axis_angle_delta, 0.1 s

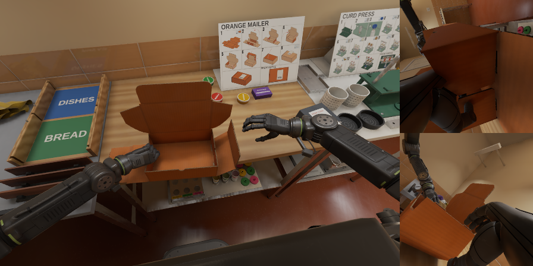R 440 -248 129, 25 62 -74, 27 69 67, 60, tips 13 3 104, 18 76 105, 3 76 105, -10 76 102, -23 77 91. L 490 107 49, 84 -18 -51, 17 98 -7, 0, tips 16 -33 91, 16 -45 91, 5 -38 52, -9 -36 47, -18 -35 42. Base. Head -10 54. Camera 123 -13 623, 58 -10 -81, -17 -98 0

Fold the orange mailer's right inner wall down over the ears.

right position: -0.3 1.9 -4.9; rotation: 0.92 -0.34 -0.21 2.6; thumb: 0.0 0.0 0.0; index: 0.0 0.0 0.0; middle: 0.0 0.0 0.0; ring: 0.0 0.0 0.0; little: 0.0 0.0 0.0
left position: 0.0 -0.1 -0.3; rotation: -0.10 -0.98 -0.20 1.0; thumb: -0.1 -1.9 -1.5; index: 0.4 1.6 -1.2; middle: 0.0 0.0 0.1; ring: 0.0 0.1 0.0; little: 0.0 0.0 0.0
base: 0.0 0.0 0.0
